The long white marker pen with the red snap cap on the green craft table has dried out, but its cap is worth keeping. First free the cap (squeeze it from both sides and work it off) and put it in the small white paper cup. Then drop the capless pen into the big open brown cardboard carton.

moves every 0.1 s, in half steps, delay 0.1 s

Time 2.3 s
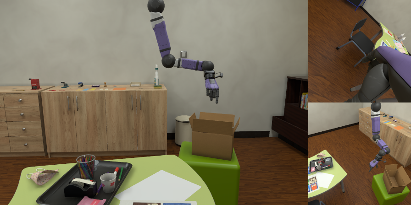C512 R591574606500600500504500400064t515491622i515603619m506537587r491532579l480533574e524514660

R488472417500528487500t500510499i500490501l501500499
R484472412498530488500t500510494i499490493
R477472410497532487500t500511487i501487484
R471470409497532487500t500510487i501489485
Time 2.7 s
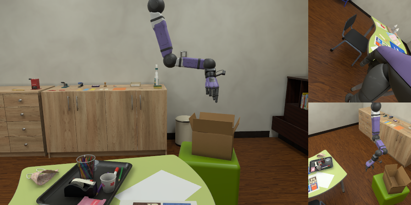C512 R589569591508600499486500401042t515505620i515589620m506536587r491531578l481532571e527513656

R463468406497532487500t501510490i502490491
R459468404494532487500t502511493i502490497
R450468403493532488500t502512496i501490499
R443466407493532488500t501511498i500494500
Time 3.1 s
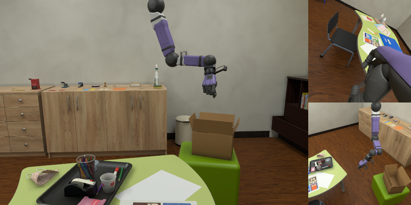C512 R583563574516599495466500406024t516517607i517576606m506536587r491531578l481532571e530511649

R437462406494534487500t500503499i500495499
R429464406494534487500
R422462406493534488500t500499500
R413462411491534489500t500502500
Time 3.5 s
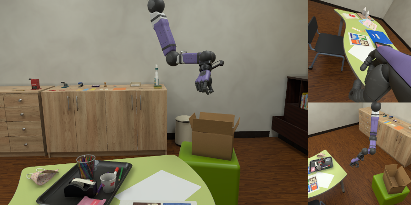C512 R569555551524596484442501419009t517527604i518566605m506536587r491531578l481532571e530509640

R408460415491534489500t500503500i500499500
R401460419489534491500t500501499i500498499
R399460426489534491500t500501500i500499500
R398462434489532491500t500501500i500498500
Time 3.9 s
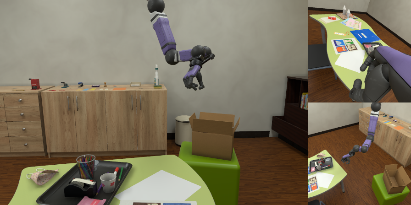C512 R550546532526592472424502436007t517529604i518565605m506536587r491531578l481532571e528507631

R399462441489530491500i500500501
R398464447491528492500
R399464454489528493500i500501500
R400466458491526495500
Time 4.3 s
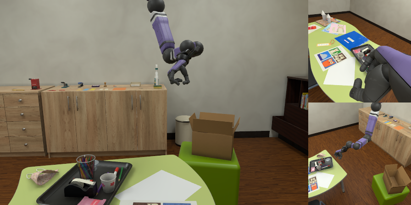C512 R528538519525588460411504454005t517530604i518564605m506536587r491531578l481532571e524505622

R402468467491524495500
R405468470491524495500
R407470476491524495500
R410470479492522496500
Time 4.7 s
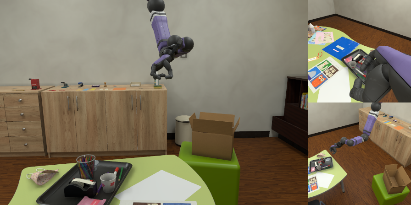C512 R507531511520584450405506470005t517530604i518565605m506536587r491531578l481532571e519503616

R411470483492520496500
R413472487492520496500
R417476491492520496500
R422476494493518498500
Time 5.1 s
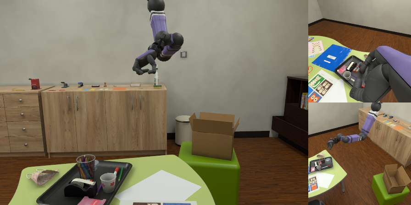C512 R487525507515580442401507485005t517530604i518565605m506536587r491531578l481532571e513501611

R425476498493516498500
R428476498493516498500
R432478500493516498500
R436480501494514499500
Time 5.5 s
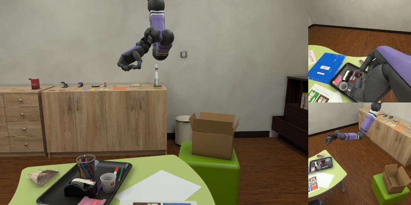C512 R471519506509577437400509497005t517530604i518565605m506536587r491531578l481532571e508499608

R440482503496512498500
R444482505496512498500
R463488502497508500500
R486496502
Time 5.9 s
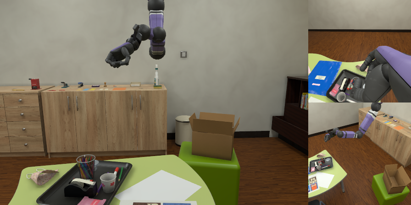C512 R458515506504574433401511506005t517530604i518565605m506536587r491531578l481532571e503498606

hold
hold
hold
R500502500
R500508500e500508500
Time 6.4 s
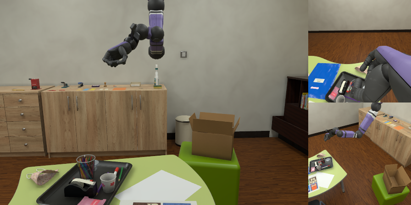C512 R456515506503574433401510507005t517530604i518565605m506536587r491531578l481532571e503498606

R500516500e500516500
R500522500e500524500
R500526500e500528500
R500534500e500536500
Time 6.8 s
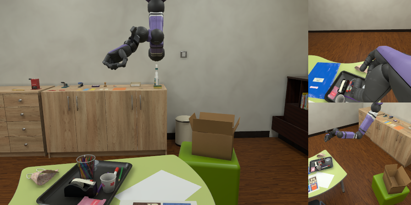C512 R456518506503574433401510507005t517530604i518565605m506536587r491531578l481532571e503500606

R500540500e500542500
R500546500e501546502
R500550500e501546504
R500554500e501546507
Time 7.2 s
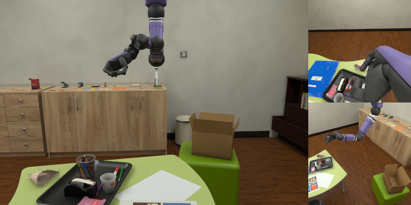C512 R456527506503574433401510507005t517530604i518565605m506536587r491531578l481532571e503509606

R500548500e501544504
R500542500e500542500
R500538500e500542500
R500540500e500542500
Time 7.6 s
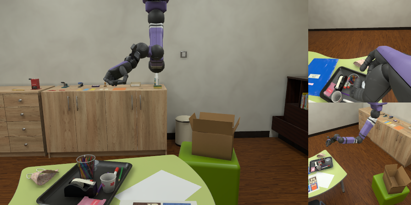C512 R456537506503574433401510507005t517530604i518565605m506536587r491531578l481532571e503518607

R500542500e500542500
R500544500e501544502
R500542500e500544500
R500542500e500544500
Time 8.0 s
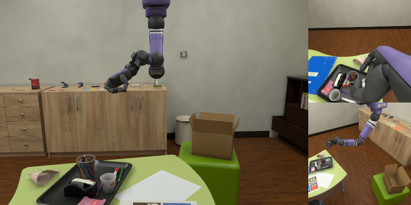C512 R456547506503574433401510507005t517530604i518565605m506536587r491531578l481532571e503527607

R500544500e501544502
R500544500e501544502
R500542500e500542500
R500538500e500542500
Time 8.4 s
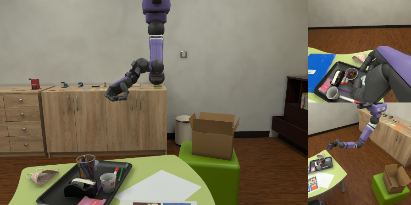C512 R456556506503574433401510507005t517530604i518565605m506536587r491531578l481532571e503536607

R500542500e501542502
R500544500e500542503
R500540500e500540500
R500538500e500540500
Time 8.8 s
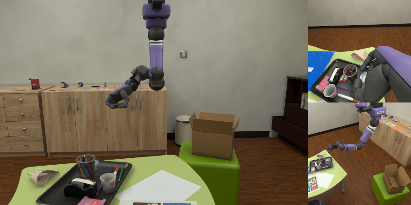C512 R456565506503574433401510507005t517530604i518565605m506536587r491531578l481532571e503545607

R500538500e500540500
R500540500e500540500
R500540500e500542500
R500542500e500544500
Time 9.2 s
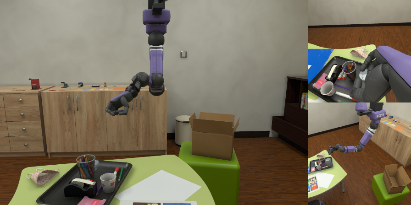C512 R456573506503574433401510507005t517530604i518565605m506536587r491531578l481532571e503554607

R500546500e501544502
R500544500e501542502
R500540500e500540500
R500540500e500542500
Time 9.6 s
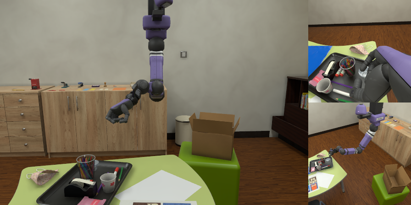C512 R456582506503574433401510507005t517530604i518565605m506536587r491531578l481532571e503563607

R500542500e500544500
R500542500e500544500
R500542500e500542500
R500540500e500542500
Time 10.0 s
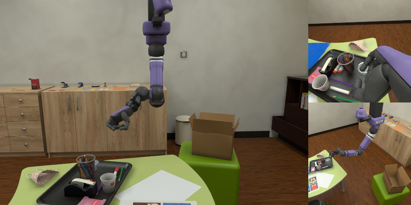C512 R456591506503574433401510507005t517530604i518565605m506536587r491531578l481532571e503572607

R500542500e500542500
R500542500e500542500
R500540500e500542500
R500544500e501544502
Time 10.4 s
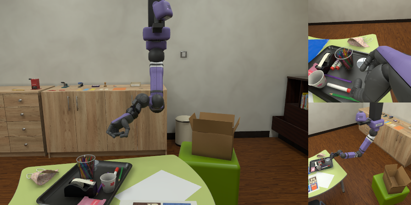C512 R456600506503574433401510507005t517530604i518565605m506536587r491531578l481532571e503581607

R500544500e500544500
R500544500e500544500
R500538500e500542497
R500532500e501540494
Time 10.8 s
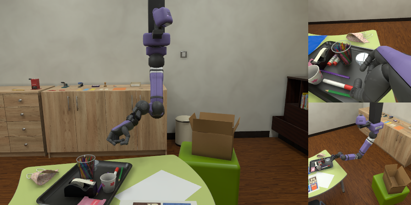C512 R456609506503574433401510507005t517530604i518565605m506536587r491531578l481532571e503590607

R500526500e502534496
R500520500e502522499
R500512500e500512500
R500506500
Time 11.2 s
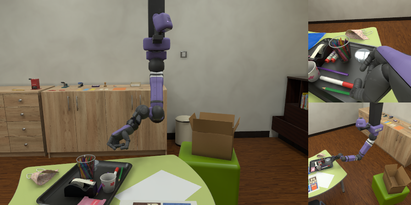C512 R456614506503574433401510507005t517530604i518565605m506536587r491531578l481532571e503597606

hold
hold
R500506500
R500516500e500516500
R500528500e500530500
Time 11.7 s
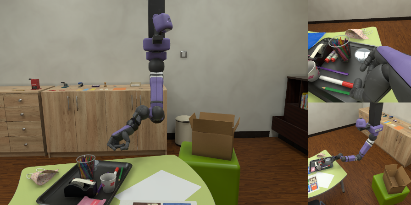C512 R456615506503574433401510507005t517530604i518565605m506536587r491531578l481532571e503597606

R500534500e500536500
R500524500e500526500
hold
hold
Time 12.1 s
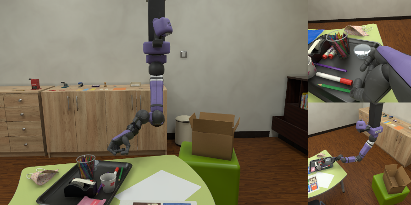C512 R456621506503574433401510507005t517530604i518565605m506536587r491531578l481532571e503604606

hold
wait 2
Rm499498496r500498496l501499497
hold
Rm499498496r500498496l501499497
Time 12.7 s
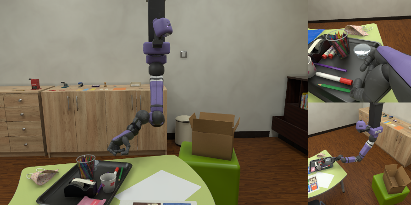C512 R456621506503574433401510507005t517530604i518565605m506536586r491531577l481532570e503604606

Rm500498496r500498497l502499498
Rm500498496r500498497l502499498
Rr500498497l501499498
Rm500498497r500499497l501499498
Rm500498497r500499496
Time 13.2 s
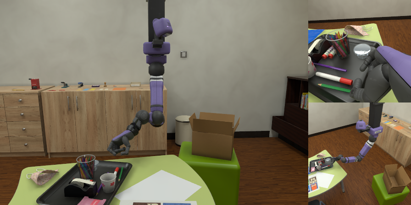C512 R456621506503574433401510507004t517530604i518565605m506533579r491528573l482530565e503604606

Rm500498497r500499497
Rm500498497
Rm500498497r500499498
hold
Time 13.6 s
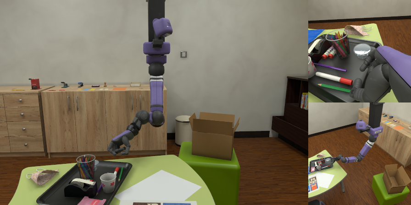C512 R456621506503574433401510507002t517530604i518565605m506530576r492527570l482529563e503604606

R499500496502500499500
R499506474512498498500
R500510450524494498500
R498512439531496497500
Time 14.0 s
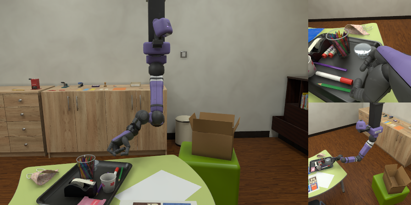C512 R456622505504576435401511507002t517530604i518565605m506529574r492526570l482529563e502602603

R498516442534498497500
R497522450530498498500
R497524453526498499500
R498528460518498500500
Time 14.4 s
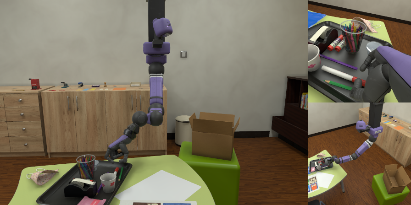C512 R456625493506589454401511507002t517530604i518565605m506529574r492526570l482529563e501583586

R499530467513498500500
R497532481509498498500
R498528491
R500524497502500499500
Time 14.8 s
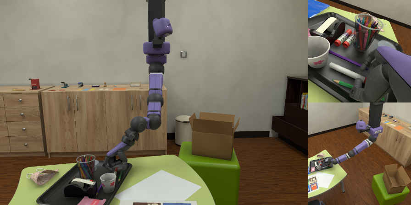C512 R455631486507593464401510507002t517530604i518565605m506529574r492526570l482529563e500568577

R501520502
R500512500
hold
hold
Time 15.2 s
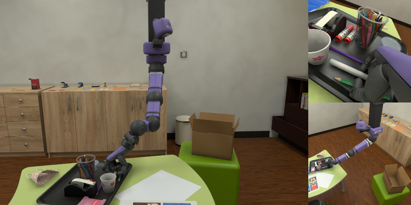C512 R455635486508593465401511507001t517531603i518565605m506529574r492526570l482529563e499566576

hold
hold
hold
hold
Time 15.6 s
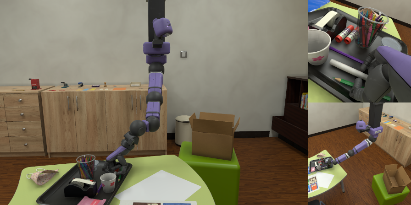C512 R455635486508593465401511507001t517531603i518565605m506529574r492526570l482529563e499566576

Rt500504501i500495499m500508513r499505508l500504508
hold
hold
Rt500502500i500498500
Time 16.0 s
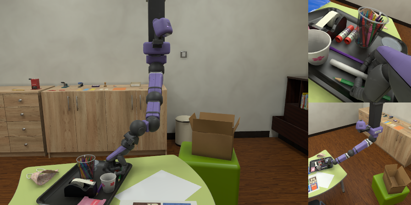C512 R455635486508593465401511507000t518533604i518562604m506534584r491530576l481531569e499566576

Rt500502500i500501500
Rt500502500
Rt500503500
Rt500503500
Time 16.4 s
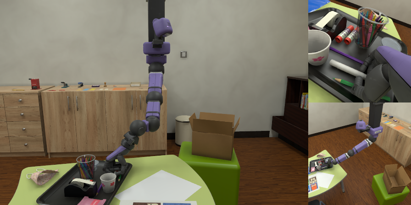C512 R455635486508593465401511507000t518536604i518562605m506536586r491531577l481532570e499566576

Rt500503500
Rt500500499i500497499l501500500
Rt501502497i501495498m501498497r500499497l502500497
Rt501505496i502493497m501498496r501499496l502499496
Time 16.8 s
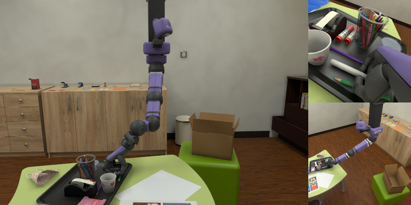C512 R455635486508593465401511507000t518538604i518562604m506536586r491531577l481532570e499566576

R500500503i501494497m500498496r501499496
R501486504t500506497m500498496r500499496l502500496
R502470506498498501500t500504498i500497499m500498496r500499496l502500496
R503456510497494505500t500502499i500499500m500499496r500499496l501500496
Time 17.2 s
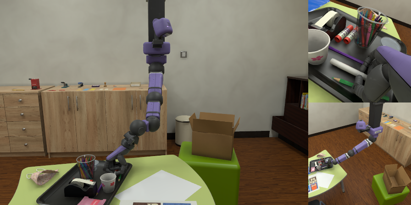C512 R455634486508593465401511507000t518538603i519560604m506534582r492530573l483531566e499567577

R508456519494486508500m500499496r500499496l501500497
R518464524492476506500t500503498i500497498m500499496r500500496
R523474528491468508500t500504498i501496498m500500496l500500498
R532478526491460511500t500505497m500500497r500500496l500500498
